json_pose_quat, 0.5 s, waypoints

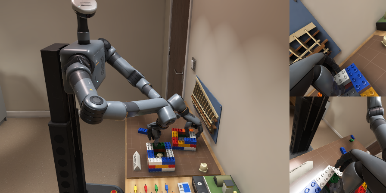R 446 -200 104, -1 0 -100, -42 91 0, 42, tips 16 18 123, 26 76 125, 6 76 124, -13 40 67. L 662 -83 79, 1 -2 -100, -100 -2 -1, 30, tips 16 -22 124, 25 -68 125, 6 -68 124, -13 -42 58. Base. Camera 477 -1283 825, -7 91 -40, 100 8 2
{"right": {"position": [0.446, -0.200, 0.104], "rotation": [0.005, 0.213, -0.977, -0.001], "gripper": 0.042, "thumb": [0.016, 0.018, 0.123], "index": [0.026, 0.076, 0.125], "middle": [0.006, 0.076, 0.124], "ring": [-0.013, 0.040, 0.067]}, "left": {"position": [0.662, -0.083, 0.079], "rotation": [0.003, 0.713, -0.701, 0.008], "gripper": 0.030, "thumb": [0.016, -0.022, 0.124], "index": [0.025, -0.068, 0.125], "middle": [0.006, -0.068, 0.124], "ring": [-0.013, -0.042, 0.058]}, "base": [0.000, 0.000, 0.000]}

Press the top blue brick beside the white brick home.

{"right": {"position": [0.446, -0.201, 0.104], "index": [0.027, 0.076, 0.125], "middle": [0.006, 0.076, 0.125]}, "left": {"position": [0.662, -0.083, 0.101], "gripper": 0.044, "thumb": [0.017, -0.016, 0.124], "index": [0.027, -0.076, 0.125], "middle": [0.006, -0.076, 0.124], "ring": [-0.013, -0.040, 0.064]}, "base": [0.000, 0.000, -0.001]}
